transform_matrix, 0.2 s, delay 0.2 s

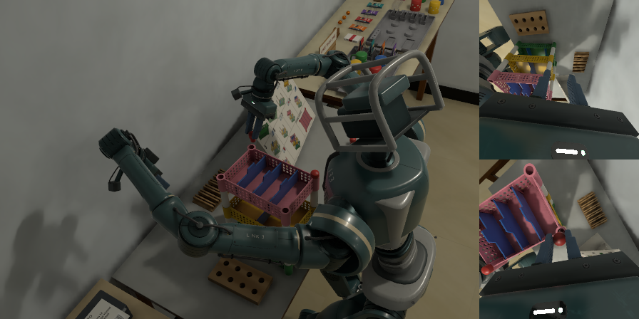R 439 -71 384, 14 34 -93, 93 -37 0, 23. L 548 246 418, -12 -35 -93, 95 -32 0, 34. Base. Camera -150 789 1291, 43 -57 -70, -85 -52 -10
right matrix: 0.345 0.928 0.139 0.439 0.863 -0.372 0.342 -0.071 0.369 0.002 -0.929 0.384; gripper: 0.023
left matrix: 0.301 0.946 -0.121 0.548 0.879 -0.325 -0.350 0.246 -0.371 0.000 -0.929 0.418; gripper: 0.034
base: 0.000 0.000 0.000

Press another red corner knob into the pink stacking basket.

right matrix: 0.341 0.930 0.140 0.441 0.862 -0.368 0.347 -0.070 0.374 0.002 -0.927 0.380; gripper: 0.000
left matrix: 0.301 0.946 -0.121 0.548 0.878 -0.325 -0.351 0.245 -0.371 0.000 -0.929 0.418
